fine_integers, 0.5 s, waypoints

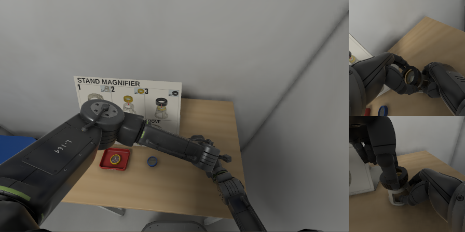R 409 -109 13, 39 66 -64, 86 -51 0, 10, tips 13 23 105, 13 55 105, 5 36 63, -8 34 55, -18 33 50. L 417 -96 70, 0 1 -100, -100 -5 0, 51, tips 13 -7 104, 20 -71 105, 5 -71 105, -8 -36 47, -19 -35 43. Base. Head 0 54. Camera 125 -1 709, 59 0 -81, 0 -100 0
40904,-10873,1250,-21840,-12526,-10239,1015,1271,2310,10472,1264,5537,10536,512,3633,6288,-833,3414,5546,-1754,3304,5024,41668,-9640,7004,-22701,21673,67,5112,1275,-700,10446,2009,-7051,10547,511,-7092,10536,-832,-3628,4676,-1851,-3549,4258,0,0,0,2,9422

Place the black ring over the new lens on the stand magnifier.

40967,-10914,1267,-21820,-12519,-10256,1095,1233,2301,10454,1232,5585,10568,495,3658,6247,-849,3402,5555,-1854,3303,5028,41637,-9638,5734,-22591,21771,29,3612,1649,-5145,8997,1781,-4829,10136,499,-4769,9829,-826,-3573,4684,-1752,-3456,4361,-4,21,0,-7,9421
